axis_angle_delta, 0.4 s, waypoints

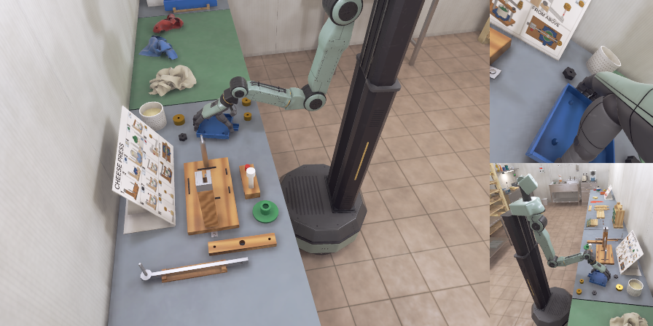R 585 57 879, 0 0 -100, 99 -13 0, 115, tips 22 -28 140, 27 138 141, 5 137 143, -16 137 139. Base. Camera 436 1217 1969, 1 -66 -75, -100 2 -3

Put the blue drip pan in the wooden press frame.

position: 0.0 0.0 1.6; rotation: -0.15 -0.07 0.99 0.2; thumb: -0.4 1.0 0.3; index: 0.0 -1.4 0.5; middle: 0.0 -0.8 0.2; ring: 0.0 -0.3 0.1
